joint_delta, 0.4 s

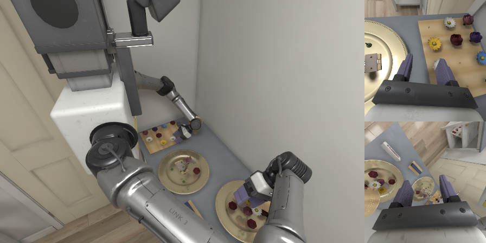R joints 94 58 -103 103 -65 105 -38, 414 -332 409, -58 2 -82, -81 11 58, 60. L joints 51 42 -100 80 100 -92 34, 305 292 88, -81 0 -59, 4 100 -5, 53. Torso joints 671. Base. Camera 151 -542 975, 17 73 -66, 97 -23 0

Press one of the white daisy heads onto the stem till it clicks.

L517500432511404478424500 B500500500
